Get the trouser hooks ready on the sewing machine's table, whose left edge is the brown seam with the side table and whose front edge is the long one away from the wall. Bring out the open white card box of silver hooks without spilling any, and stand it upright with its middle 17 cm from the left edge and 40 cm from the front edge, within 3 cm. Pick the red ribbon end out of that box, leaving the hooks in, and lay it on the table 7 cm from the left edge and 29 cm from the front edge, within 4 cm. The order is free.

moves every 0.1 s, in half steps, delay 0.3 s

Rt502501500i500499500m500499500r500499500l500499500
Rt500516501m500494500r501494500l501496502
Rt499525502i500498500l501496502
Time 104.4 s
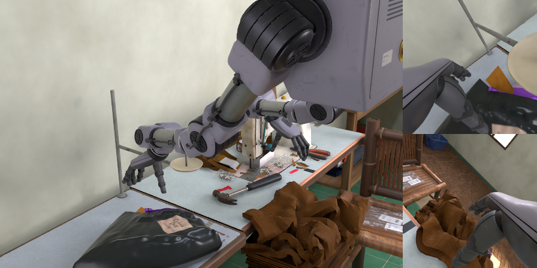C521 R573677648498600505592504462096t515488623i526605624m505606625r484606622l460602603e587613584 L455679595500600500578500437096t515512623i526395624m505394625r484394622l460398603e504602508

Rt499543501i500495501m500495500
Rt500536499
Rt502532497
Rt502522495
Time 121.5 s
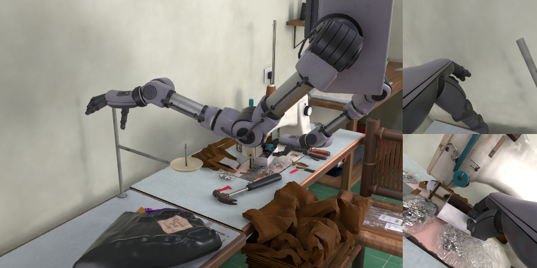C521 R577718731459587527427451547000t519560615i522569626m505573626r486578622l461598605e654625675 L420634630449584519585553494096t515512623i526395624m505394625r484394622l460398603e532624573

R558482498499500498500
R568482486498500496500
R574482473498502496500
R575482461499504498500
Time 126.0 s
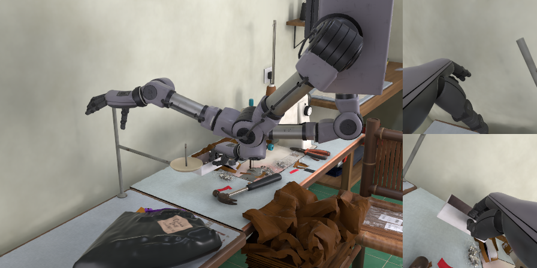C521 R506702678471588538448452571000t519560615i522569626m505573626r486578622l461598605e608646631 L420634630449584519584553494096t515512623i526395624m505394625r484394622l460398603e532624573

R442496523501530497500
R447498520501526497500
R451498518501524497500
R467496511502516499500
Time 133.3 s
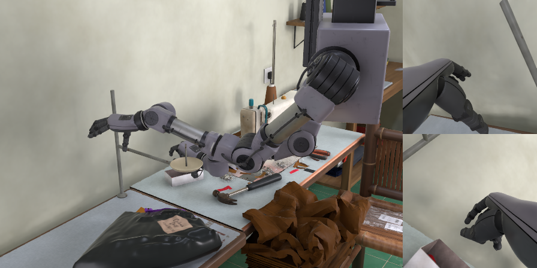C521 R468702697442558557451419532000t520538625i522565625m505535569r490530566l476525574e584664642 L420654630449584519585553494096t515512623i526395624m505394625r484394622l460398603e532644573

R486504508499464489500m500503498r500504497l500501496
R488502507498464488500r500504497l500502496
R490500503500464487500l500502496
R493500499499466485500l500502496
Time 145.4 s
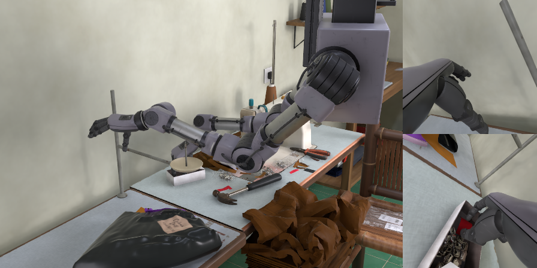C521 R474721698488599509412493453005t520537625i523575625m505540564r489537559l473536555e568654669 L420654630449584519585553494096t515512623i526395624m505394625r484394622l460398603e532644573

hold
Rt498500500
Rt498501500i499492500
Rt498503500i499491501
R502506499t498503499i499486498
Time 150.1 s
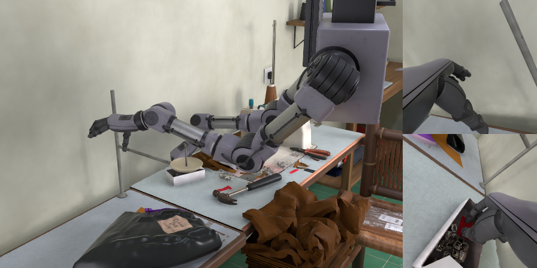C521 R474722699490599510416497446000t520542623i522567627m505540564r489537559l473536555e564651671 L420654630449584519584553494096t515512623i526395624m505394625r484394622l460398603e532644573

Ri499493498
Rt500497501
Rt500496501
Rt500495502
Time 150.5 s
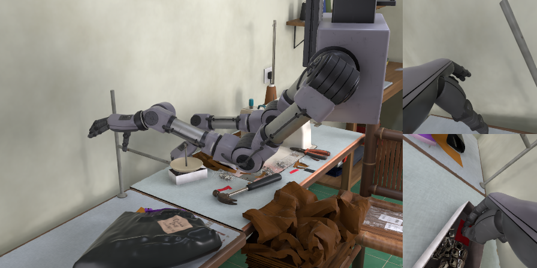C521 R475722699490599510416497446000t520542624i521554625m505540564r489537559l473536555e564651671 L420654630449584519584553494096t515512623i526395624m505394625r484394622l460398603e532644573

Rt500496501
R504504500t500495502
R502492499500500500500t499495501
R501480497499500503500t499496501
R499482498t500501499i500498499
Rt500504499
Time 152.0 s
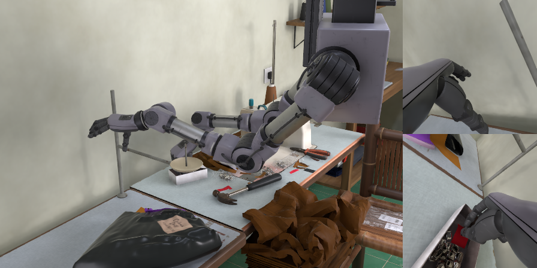C521 R475719699489599509416496446000t520539625i522560624m505540564r489537559l473536555e566652671 L420654630449584519585553494096t515512623i526395624m505394625r484394622l460398603e532644573

Ri501509500
hold
hold
hold
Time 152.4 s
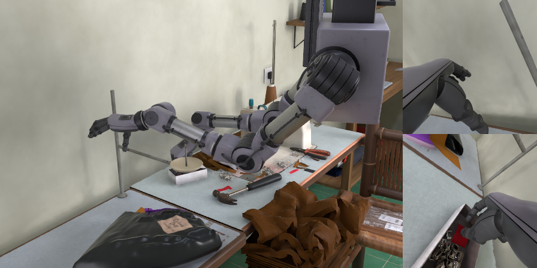C521 R475719699489599509416496446004t520538625i523574626m505540564r489537559l473536555e566652671 L420654630449584519585553494096t515512623i526395624m505394625r484394622l460398603e532644573

hold
R494500497
R490500494
R486498492
R485498490
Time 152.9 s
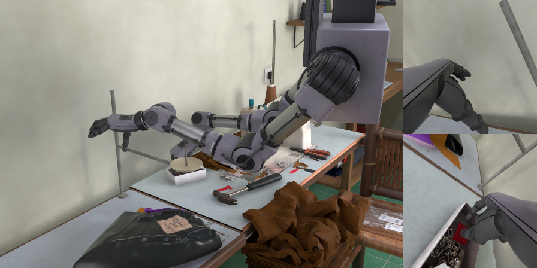C521 R475719699489599509416496446005t520538625i523576625m505540564r489537559l473536555e566652670 L420654630449584519585553494096t515512623i526395624m505394625r484394622l460398603e532644573

R486500492
R489502492
R494500497
hold
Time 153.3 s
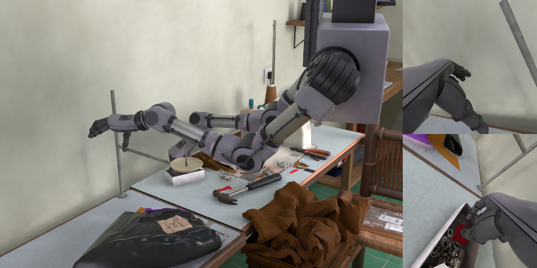C521 R472719697489599509416496446005t520538625i523576625m505540564r489537559l473536555e563651669 L420654630449584519585553494096t515512623i526395624m505394625r484394622l460398603e532644573

hold
R509502509500498500500
R518502515
R515502515500498500500
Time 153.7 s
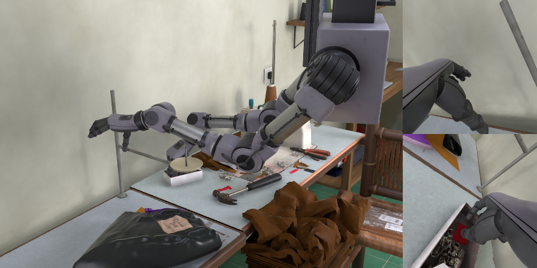C521 R471719697489599509416496446005t520538625i523576625m505540564r489537559l473536555e562650669 L420654630449584519585553494096t515512623i526395624m505394625r484394622l460398603e532644573

hold
R500500500
hold
Ri500505500
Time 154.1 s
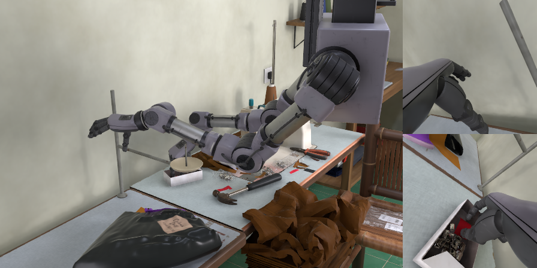C521 R473720699489599509417496445005t520538625i523576625m505540564r489537559l473536555e564651671 L420654630449584519585553494096t515512623i526395624m505394625r484394622l460398603e532644573

hold
hold
Ri500502500
hold
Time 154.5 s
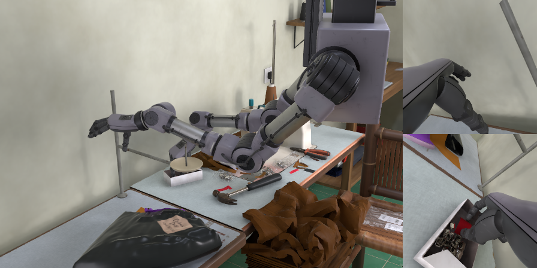C521 R473720699489599509417496445006t520538625i523578625m505540564r489537559l473536555e564651671 L420654630449584519585553494096t515512623i526395624m505394625r484394622l460398603e532644573

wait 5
R500508500
R500514500501500497500
R502514499
R500512500
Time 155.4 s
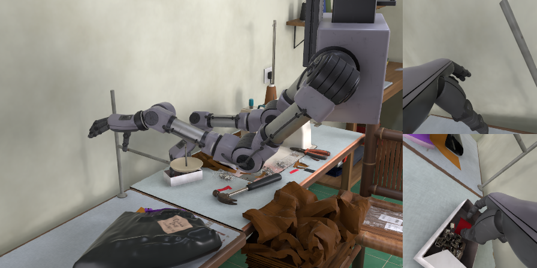C521 R473720699489599509417496445008t520538625i524581625m505540564r489537559l473536555e564651671 L420654630449584519585553494096t515512623i526395624m505394625r484394622l460398603e532644573

hold
hold
hold
Rt499502499i499492500
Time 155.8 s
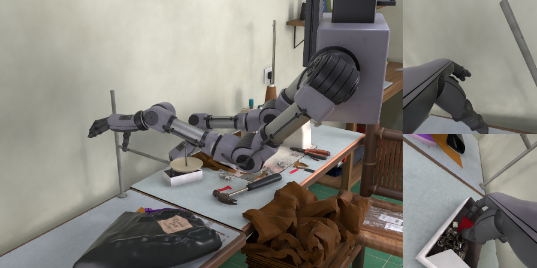C521 R473722699490599510416497445007t520539625i524581625m505540564r489537559l473536555e562650671 L420654630449584519584553494096t515512623i526395624m505394625r484394622l460398603e532644573

Rt499503498i499490501
Rt500505497i499490501
Rt500505497i499489500
Rt500500501i499489500
Rt500496502i499489499
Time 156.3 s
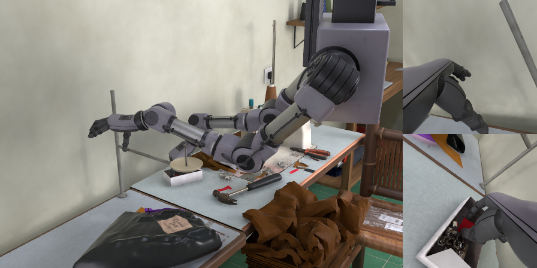C521 R473722699490599510416497445002t520541623i523574626m505540564r489537559l473536555e562650671 L420654630449584519585553494096t515512623i526395624m505394625r484394622l460398603e532644573

Rt500495503i499488499
Ri499486497
Ri499487496
Rt500497501i500498498
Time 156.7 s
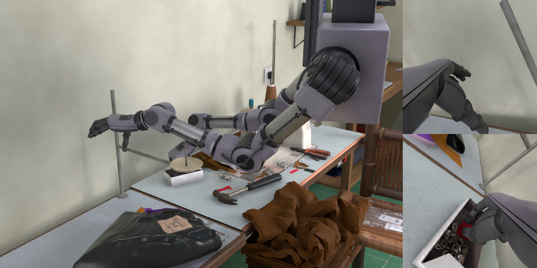C521 R473722699490599509417496445000t520541624i522564626m505540564r489537559l473536555e562650671 L420654630449584519584553494096t515512623i526395624m505394625r484394622l460398603e532644573

Rt501495501i500505500
Rt501494502i501506501
Rt501493502
Ri500503501
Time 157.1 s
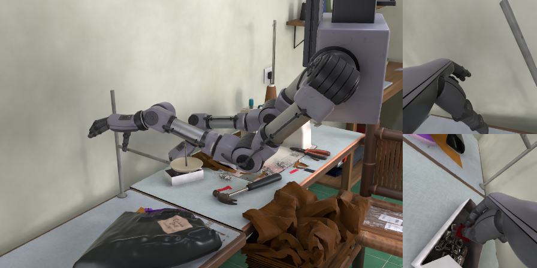C521 R473722699490599510417497445000t520540624i521556624m505540564r489537559l473536555e562650671 L420654630449584519584553494096t515512623i526395624m505394625r484394622l460398603e532644573

Rt500494501
Rt499495500
Rt499496500
Rt499499499
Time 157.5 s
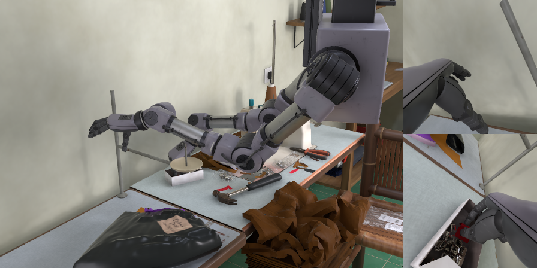C521 R473722699490599510416497445000t521538625i522562625m505540564r489537559l473536555e562650671 L420654630449584519584553494096t515512623i526395624m505394625r484394622l460398603e532644573

Rt499501499
hold
Rt500503500i499490499
Rt501507499i499491499
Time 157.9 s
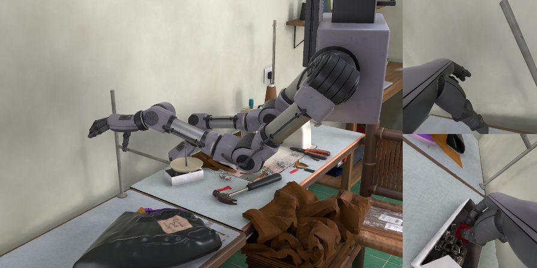C521 R473722699490599510417497445000t520538624i522562626m505540564r489537559l473536555e562650671 L420654630449584519585553494096t515512623i526395624m505394625r484394622l460398603e532644573

hold
hold
hold
Rt501503499
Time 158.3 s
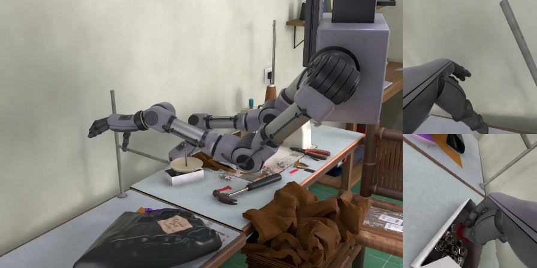C521 R473722699490599509417497445000t520542624i521557626m505540564r489537559l473536555e562650671 L420654630449584519584553494096t515512623i526395624m505394625r484394622l460398603e532644573

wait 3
R503496501
R503490501
R500478500
R500470500
R500460500
R500452500
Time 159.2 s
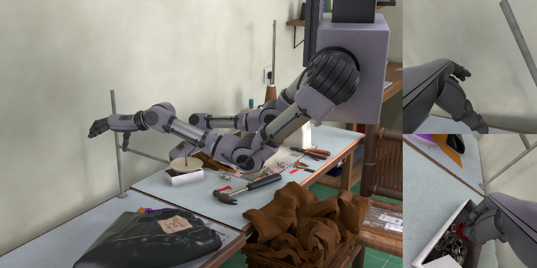C521 R473721699490599510416497445000t520542624i521557626m505540564r489537559l473536555e563651671 L420654630449584519585553494096t515512623i526395624m505394625r484394622l460398603e532644573

R498442501
R498438501
R501460502
hold
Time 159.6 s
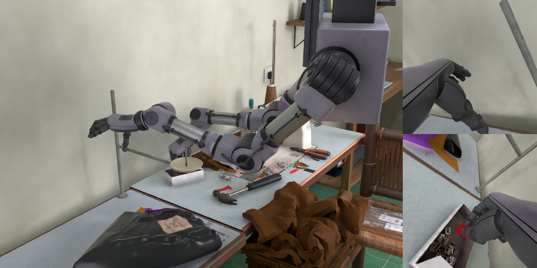C521 R473712699490599510416497445000t520542624i521557626m505540564r489537559l473536555e566652671 L420654630449584519585553494096t515512623i526395624m505394625r484394622l460398603e532644573

hold
hold
R507500480491506509500
R515500457483514519500
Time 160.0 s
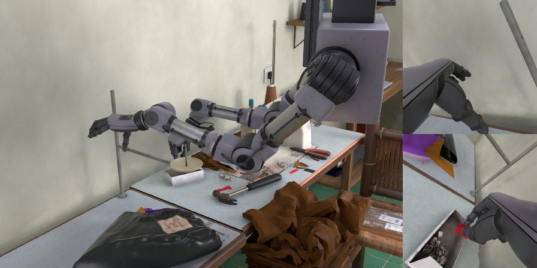C521 R473705699490599510416497445000t520542624i521557626m505540564r489537559l473536555e567652671 L420654630449584519585553494096t515512623i526395624m505394625r484394622l460398603e532644573

R525502445481518524500
R522502445482516526500
R521504443482516526500
R522508440483516527500
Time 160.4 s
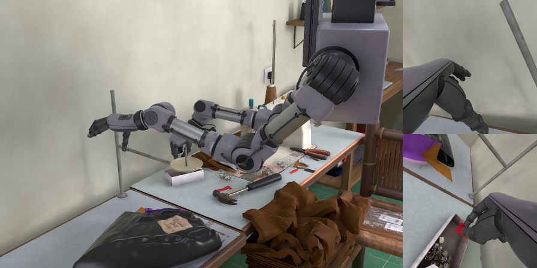C521 R475705694483598503414486451000t520542624i521557626m505540564r489537559l473536555e577658669 L420654630449584519585553494096t515512623i526395624m505394625r484394622l460398603e532644573

R526518438484512529500
R525526436486510528500
R523532437488506527500
R520534441491504525500
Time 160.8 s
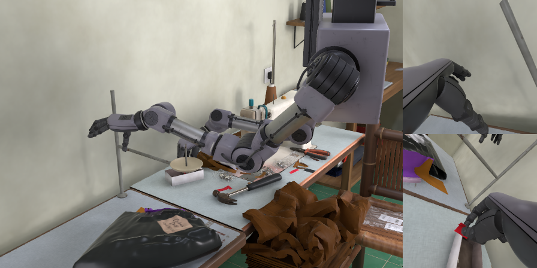C521 R479706681465593495414465464000t520542624i521557626m505540564r489537559l473536555e592664662 L420654630449584519585553494096t515512623i526395624m505394625r484394622l460398603e532644573

R519536451494502522500
R516534459494500519500
R512534468494500515500
R508534477496500509500
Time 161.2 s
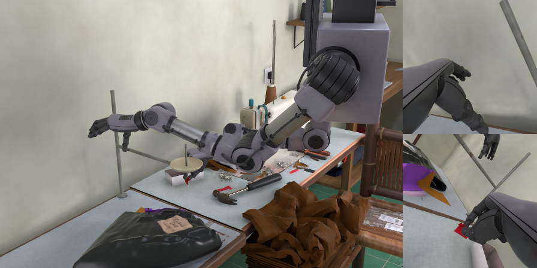C521 R483712669448585490420447471000t520542624i521557626m505540564r489537559l473536555e601666654 L420654630449584519585553494096t515512623i526395624m505394625r484394622l460398603e532644573

R504534486498500505500
R502528495
R500518500
hold
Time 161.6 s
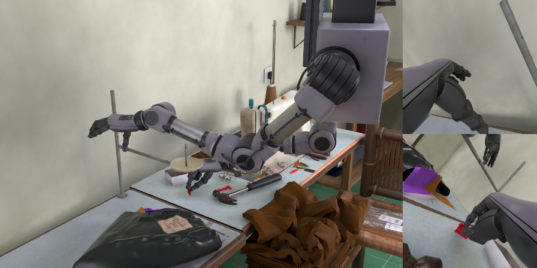C521 R486719663440579487425439473000t520542623i521557626m505540564r489537559l473536555e603667653 L420654630449584519585553494096t515512623i526395624m505394625r484394622l460398603e532644573

hold
hold
Rt500491501i501509500
hold
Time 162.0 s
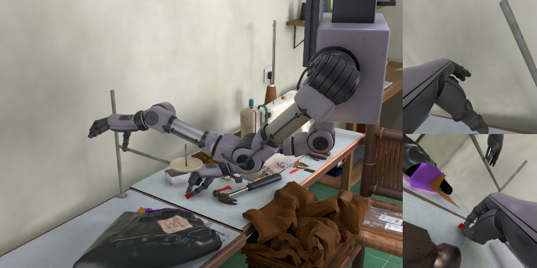C521 R486722662440579487426439473000t520542623i521557626m505540564r489537559l473536555e602666654 L420654630449584519585553494096t515512623i526395624m505394625r484394622l460398603e532644573

hold
Ri501510500
Rt500494502i501511500
Rt500492502i501512500
Rt500490503i501509500
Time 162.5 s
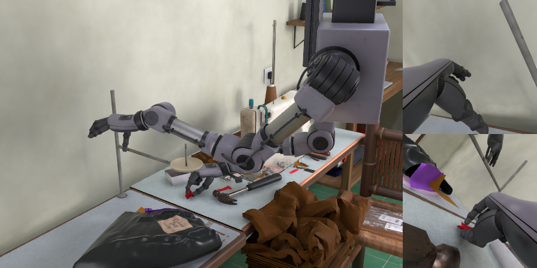C521 R485722662440579487426439473002t520536624i522566626m505540564r489537559l473536555e602666654 L420654630449584519585553494096t515512623i526395624m505394625r484394622l460398603e532644573

Rt499489502
Rt499489502
Rt498489502
Rt498488501
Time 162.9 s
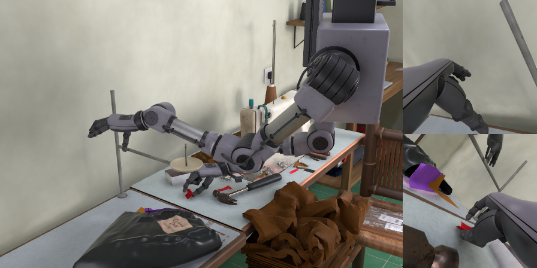C521 R485721662439579487426439473010t521534625i523579626m505540564r489537559l473536555e602666654 L420654630449584519584553494096t515512623i526395624m505394625r484394622l460398603e532644573

hold
R504504500t497489501
R507486501t498492500
R510466501t499496500
R509446500501500497500t501503499
R505432497502500495500t501506500
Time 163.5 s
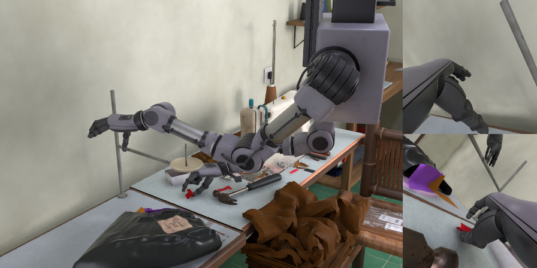C521 R485721662440579487426439473014t519531625i523580626m505540564r489537559l473536555e603667654 L420654630449584519584553494096t515512623i526395624m505394625r484394622l460398603e532644573

R502422492502500492500t501506500
R503418489502500492500
R503416489503502489500t501502500
R504420491503502489500
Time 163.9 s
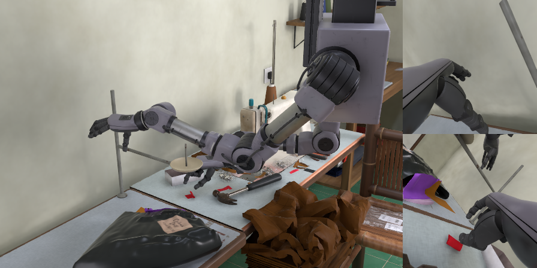C521 R487710662442580488424441472015t519530625i523580626m505540564r489537559l473536555e607667650 L420654630449584519585553494096t515512623i526395624m505394625r484394622l460398603e532644573

R502450495
R501480497
hold
hold
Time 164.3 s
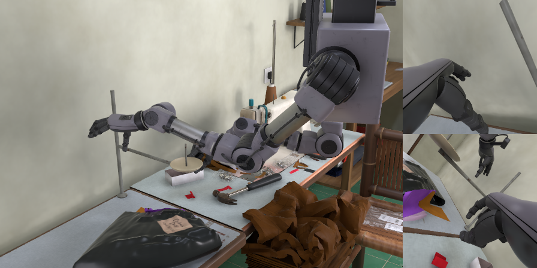C521 R488693660447584490420447472012t520533625i523580626m505540564r489537559l473536555e607667644 L420654630449584519585553494096t515512623i526395624m505394625r484394622l460398603e532644573

hold
hold
hold
hold
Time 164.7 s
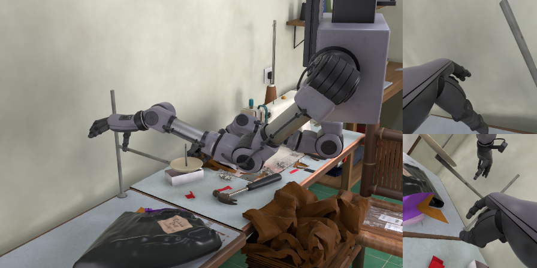C521 R488692660448585490420447472012t520533625i523580626m505540564r489537559l473536555e607667644 L420654630449584519585553494096t515512623i526395624m505394625r484394622l460398603e532644573

hold
hold
hold
hold
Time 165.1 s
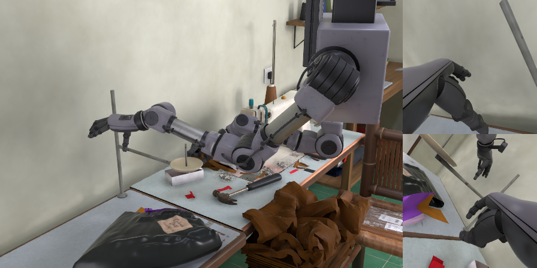C521 R488692660448585490420447472012t520533625i523580626m505540564r489537559l473536555e607667644 L420654630449584519585553494096t515512623i526395624m505394625r484394622l460398603e532644573

hold
hold
hold
hold
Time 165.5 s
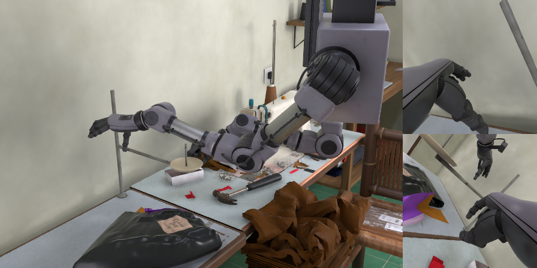C521 R488692660448585490420447472012t520533625i523580626m505540564r489537559l473536555e607667644 L420654630449584519585553494096t515512623i526395624m505394625r484394622l460398603e532644573

done
